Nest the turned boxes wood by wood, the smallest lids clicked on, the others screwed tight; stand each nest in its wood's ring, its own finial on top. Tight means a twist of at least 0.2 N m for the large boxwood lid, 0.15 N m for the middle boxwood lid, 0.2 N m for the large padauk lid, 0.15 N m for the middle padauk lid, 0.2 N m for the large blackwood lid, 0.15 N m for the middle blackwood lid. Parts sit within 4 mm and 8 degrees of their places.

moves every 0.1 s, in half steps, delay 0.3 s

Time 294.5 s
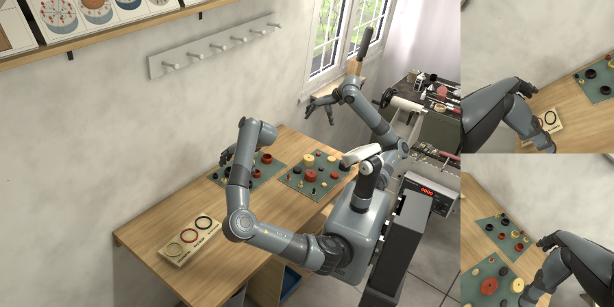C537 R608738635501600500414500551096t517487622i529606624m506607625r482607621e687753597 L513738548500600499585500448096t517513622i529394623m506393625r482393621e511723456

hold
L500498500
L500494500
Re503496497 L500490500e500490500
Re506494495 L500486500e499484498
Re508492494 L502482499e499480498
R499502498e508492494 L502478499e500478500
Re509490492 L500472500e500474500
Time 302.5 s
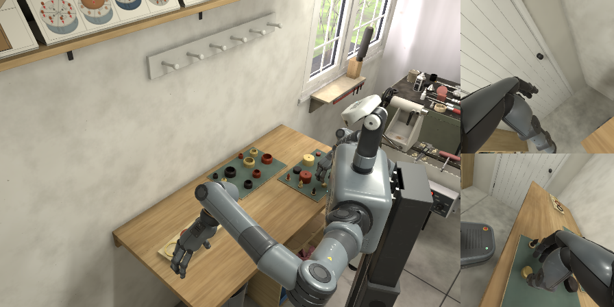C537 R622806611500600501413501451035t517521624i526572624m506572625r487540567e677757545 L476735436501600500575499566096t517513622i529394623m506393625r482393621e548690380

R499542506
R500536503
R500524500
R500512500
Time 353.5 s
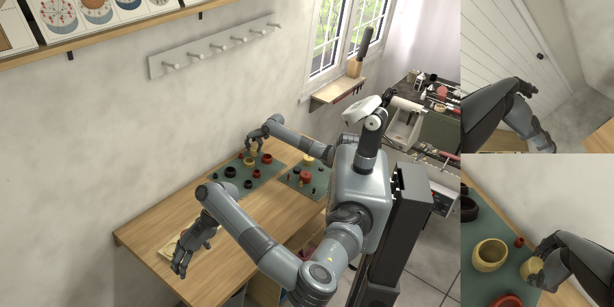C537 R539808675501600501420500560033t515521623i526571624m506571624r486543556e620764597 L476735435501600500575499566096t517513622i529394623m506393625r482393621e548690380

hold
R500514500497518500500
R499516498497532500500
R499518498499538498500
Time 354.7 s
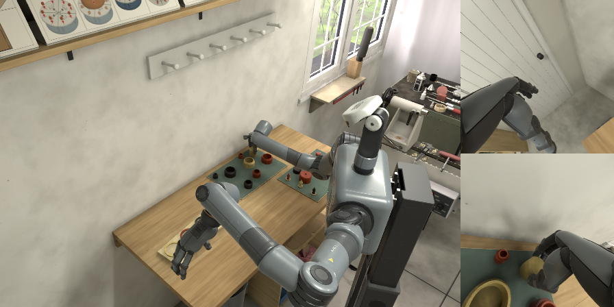C537 R539808675501600502486498599033t514521623i526570624m506571624r486543556e607772588 L477735435501600500575499566096t517513622i529394623m506393625r482393621e548690380

R503528500497520500500
R503528500496516498500
R499504506499494498500
hold
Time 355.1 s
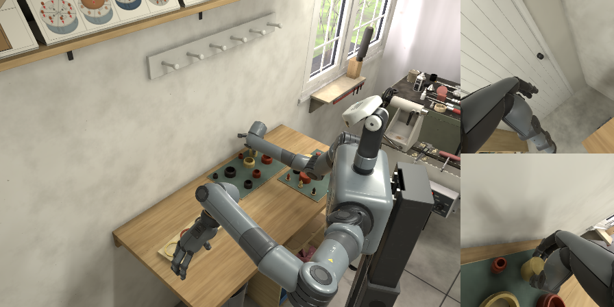C537 R538809675501600502509498600033t510521623i526570624m506572624r486543556e600771587 L477735434501600500575499566096t517513622i529394623m506393625r482393621e548690380

hold
Rt506538486m500482493
R498506501501502502500
R501498502
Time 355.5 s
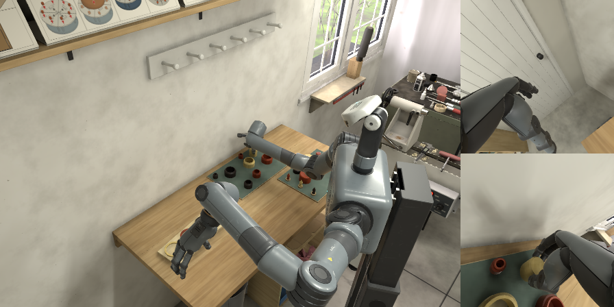C537 R538808675502600502506498600033t513520623i526570624m506571624r486543556e600771587 L476735435501600500575499566096t517513622i529394623m506393625r482393621e548690380

R501482502
R500474503
R500482500
R502492499
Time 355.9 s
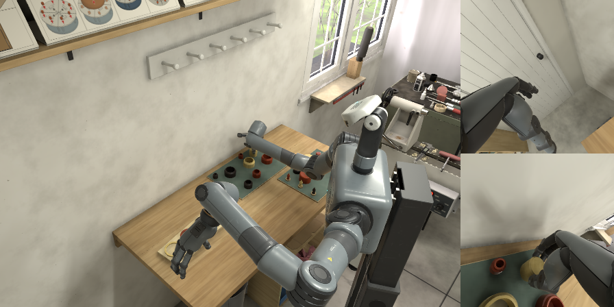C537 R538807675502600502506498600033t512521623i526570624m506571624r486543556e601771587 L476735436501600500575499566096t517513622i529394623m506393625r482393621e548690380

hold
hold
Rt505538487i499482495
R499488498500498500500
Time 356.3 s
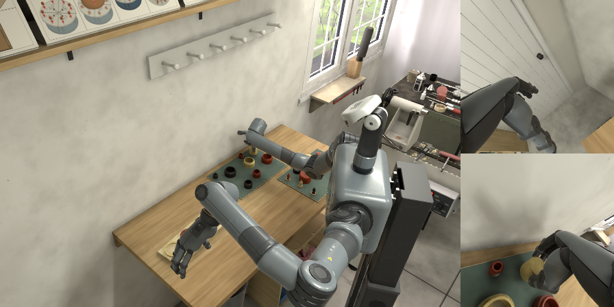C537 R538805675502600502507498600033t512521623i526570624m506571624r486543556e601771587 L476735435501600500575499566096t517513622i529394623m506393625r482393621e548690380

R498464494500496500500
R496452483500478500500
R491456464498448501500
R489470452498428501500
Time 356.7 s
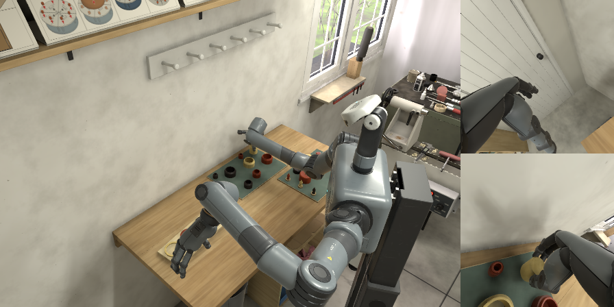C537 R538803675502600502506498600033t511521623i526570624m506572624r486543556e601771587 L476735436501600500575499566096t517513622i529394623m506393625r482393621e548690380

R488484450498422501500e564506499
R488494450498420501500
R484498449498420501500
R485498453498424501500
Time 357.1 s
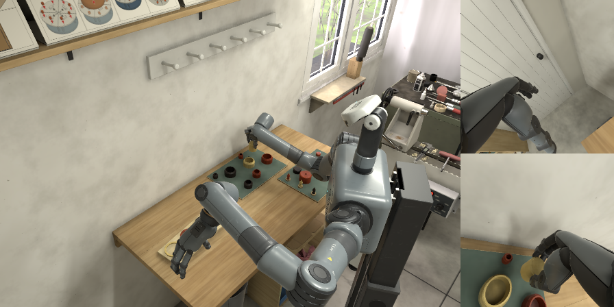C537 R536794665501600502458498591033t510521623i526570624m506572624r486543556e612773587 L476735435501600500575499566096t517513622i529394623m506393625r482393621e548690380

R487496456498430501500
R491494466498448501500
R495496484498472501500
R498498494498490501500
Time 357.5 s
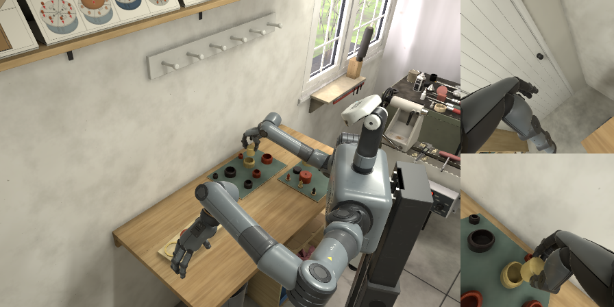C537 R532794655501600502416499554033t510521623i526570624m506572624r486543556e621771589 L476735435501600500575499566096t517513622i529394623m506393625r482393621e548690380

hold
R500500500
hold
hold
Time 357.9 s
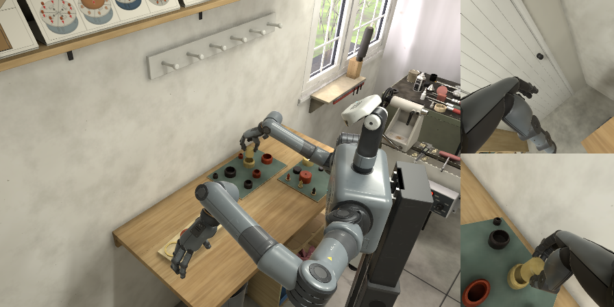C537 R532793652500600502409499542033t510521623i526570624m506572624r486543556e622770590 L476735435501600500575499566096t517513622i529394623m506393625r482393621e548690380

R500516500
R499530498
R499530498
R499524498
R500518500
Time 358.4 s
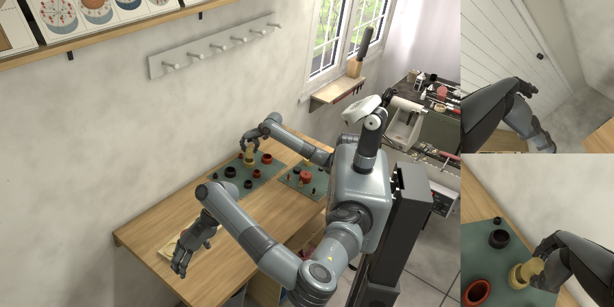C537 R531797652500600502410499543033t510521623i526570624m506572624r486543556e622770590 L476735435501600500575499566096t517513622i529394623m506393625r482393621e548690380

R502514499
R502512499
R500510500
R500506500
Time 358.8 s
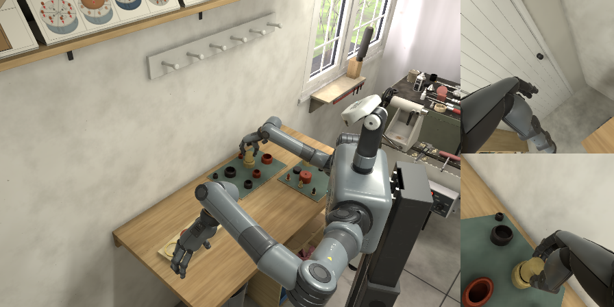C537 R531801652500600501410499543033t510521623i526570624m506572624r486543556e622771589 L476735435501600500575499566096t517513622i529394623m506393625r482393621e548690380

hold
hold
hold
R500512500t504520496i499491498m500490497
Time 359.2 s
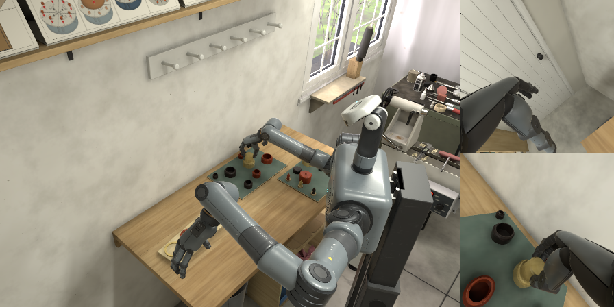C537 R531803652500600502410499543033t510521623i526570624m506572624r486543556e623771588 L476735435501600500575499566096t517513622i529394623m506393625r482393621e548690380

R500526500t500501500i500499500m500499500
R500524500t500499500i500501500m500501500
R500514500t500499500i500502500m500502500
Rt500499500i500502500m500502500
Rt500499500i500503500m500502500
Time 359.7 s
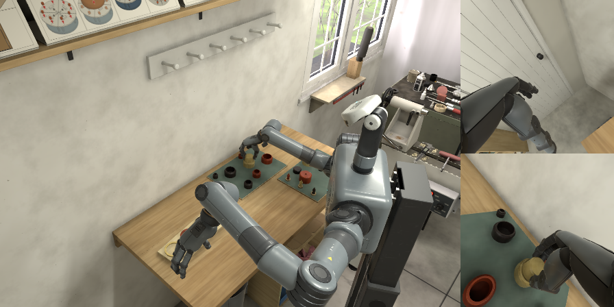C537 R531805652500600502410499543035t510519623i526570624m506572625r486543556e623772588 L476735435501600500575499566096t517513622i529394623m506393625r482393621e548690380

Rt503492500i501508500m500507500r500498504
R503494500t505489500i501513500m500512500r500499505
R514476501t505487500i501515500m500514500r500499505
R533460502500498497500t504492500i501509500m500509500r500499505
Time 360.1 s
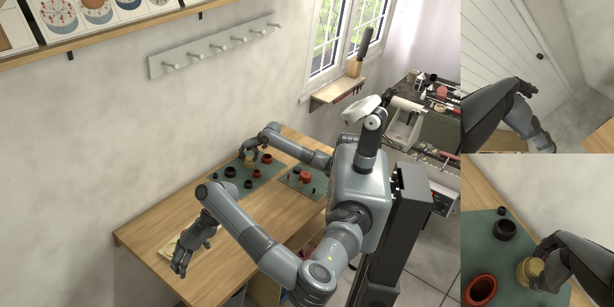C537 R531807652500600502410499543041t510517623i526574624m506576625r486543556e623772587 L476735435501600500575499566096t517513622i529394623m506393625r482393621e548690380

R571462504499494498500m500503500r500499505
R604472508500490500500t501499500r500499504
R623486508500486500500
R626496508499484498500
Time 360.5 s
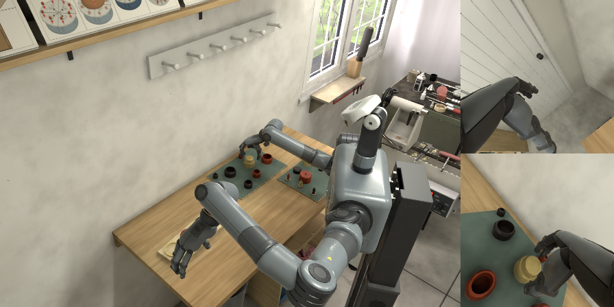C537 R535802652501600502409500542068t515505623i527589625m506590625r487541562e625771588 L476735435501600500575499566096t517513622i529394623m506393625r482393621e548690380

R626500508499486498500
R624500510499486498500
R624500507497486500500
R624502507497486500500e551482471
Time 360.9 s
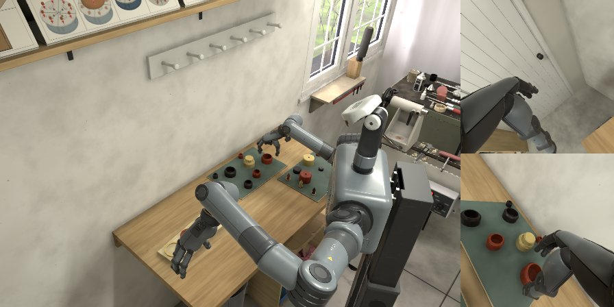C537 R563798654501600502405500532069t516503623i527589624m506590625r487540566e648767583 L476735435501600500575499566096t517513622i529394623m506393625r482393621e548690380

R626502508499486498500
R620502508499486498500
R598504506500488500500
R568506504500492500500
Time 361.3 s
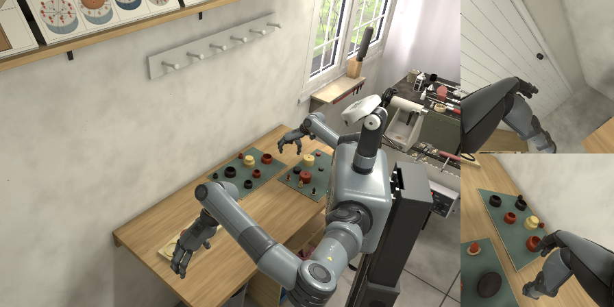C537 R586798656501600501403500523069t516503623i527589624m506590625r487540566e657764578 L476735435501600500575499566096t517513622i529394623m506393625r482393621e548690380

R537504504499496498500
R514504501
R503502500
hold
